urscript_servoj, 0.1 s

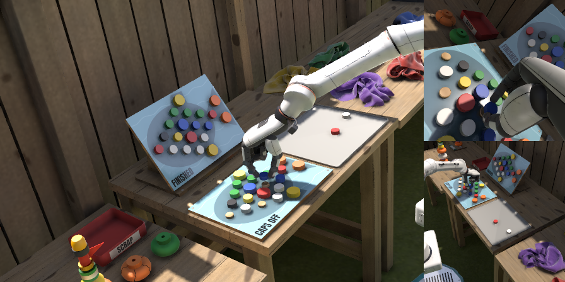R joints -43 16 101 -14 30 2, 528 457 882, 1 0 -100, 78 63 0, 12, tips 22 44 176, 22 90 178, 9 63 92, -14 60 82, -31 58 74. Torso joints 374. Base. Camera -575 1289 1764, 75 -46 -47, -58 -80 -16
servoj([-0.7575, 0.2738, 1.7672, -0.2451, 0.5242, 0.0282])
rq_move(233)
set_thumb([0.022, 0.044, 0.176])
set_index([0.022, 0.090, 0.178])
set_middle([0.009, 0.063, 0.092])
set_ring([-0.014, 0.060, 0.082])
set_little([-0.031, 0.058, 0.074])
set_torso([0.374])
set_base([0.000, 0.000, 0.0000])

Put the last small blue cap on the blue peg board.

servoj([-0.7591, 0.2959, 1.7890, -0.2451, 0.4754, 0.0557])
rq_move(255)
set_thumb([0.022, 0.049, 0.175])
set_index([0.023, 0.085, 0.176])
set_little([-0.030, 0.058, 0.075])
